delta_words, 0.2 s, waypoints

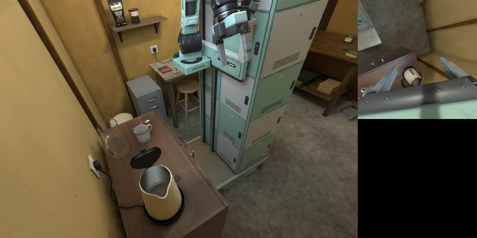R 155 243 536, 18 89 -42, 39 -46 -80, 110. Camera 777, -7 66 74, 99 10 0

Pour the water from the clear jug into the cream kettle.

R left 60 down 8 near 37 tipnear 7 cw 3 tipleft 1
